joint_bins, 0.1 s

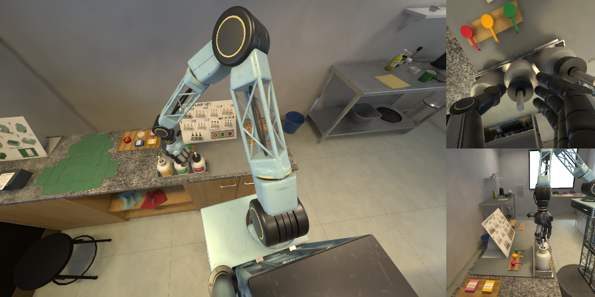R joints 0 42 44 117 -47 40 -163, 537 322 175, 0 0 -100, -54 -84 0, 57, tips 0 -42 176, 30 39 178, 0 39 178, -30 39 178. Torso joints 659. Base. Camera 10 185 940, 56 -15 -81, -26 -97 0

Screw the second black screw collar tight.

127 128 128 128 128 128 129 94 128 130 128 128 126 128 128 126 128 128 127 128 128 128 128 128
